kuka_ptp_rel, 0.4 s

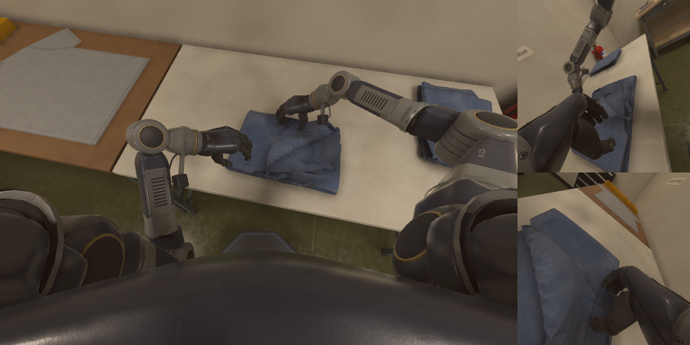R joints 39 72 -102 66 110 -46 -57, 554 -120 859, 1 3 -100, 33 94 3, 57, tips 15 11 124, 21 83 125, 4 83 125, -12 84 121, -27 82 111. L joints 3 4 0 122 50 -101 -52, 352 60 963, 8 -25 -97, -31 91 -26, 36, tips 15 -21 124, 21 -73 126, 4 -72 125, -13 -73 122, -28 -75 109. Torso joints 620. Base. Head 0 66. Camera 93 -1 1458, 40 0 -91, 0 -100 0

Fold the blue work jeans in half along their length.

R: PTP_REL {A1 -0.35, A2 -0.98, A3 -0.03, A4 -1.10, A5 0.06, A6 0.14, A7 -1.17}
R: GRIP(57.7)
L: PTP_REL {A1 0.00, A2 0.05, A3 0.00, A4 -0.02, A5 0.00, A6 -0.02, A7 0.04}
L: GRIP(36.3)
